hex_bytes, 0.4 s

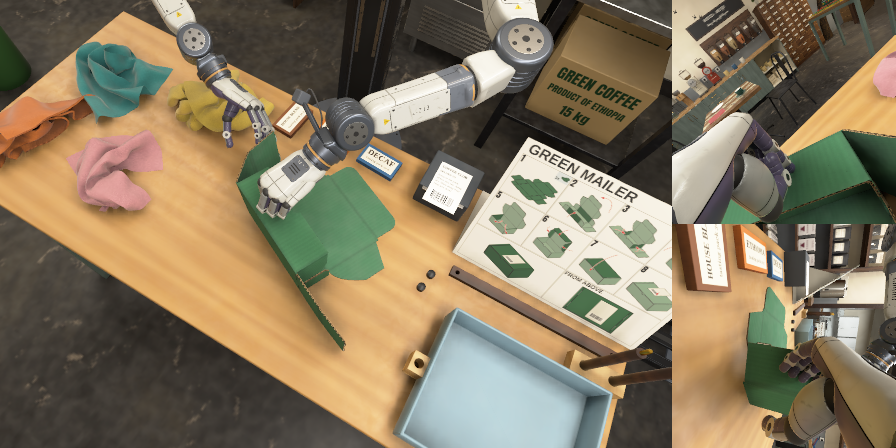R -144 792 569, -3 68 -73, 99 -8 -11, 58, tips 15 11 124, 21 83 125, 4 84 125, -12 84 121, -28 85 109. L -76 727 383, -28 95 -12, 73 29 62, 0, tips 21 -44 80, 17 -47 124, 6 -43 74, -10 -41 66, -22 -39 60. Base. Camera 884, 6 90 43, 100 -7 0

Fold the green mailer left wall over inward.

77EA1D8B87F27E080C66880080080080080080080080080080080080080D7FE8008008057FF800800800FFF8008008007F87F780F800800800800800800800800800800800800
